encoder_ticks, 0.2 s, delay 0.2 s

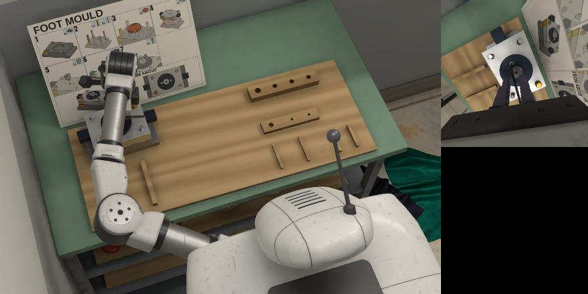R joints -66 105 87 86 83 93 -100, 775 235 136, 6 13 -99, 98 -19 3, 20. Torso joints 550. Base. Camera -196 278 1684, 46 -15 -88, -30 -95 1
1300,3243,3042,3024,2997,3108,915,20,550,0,0,2048

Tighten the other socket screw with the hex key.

1300,3241,3044,3023,2999,3106,916,0,550,0,0,2048
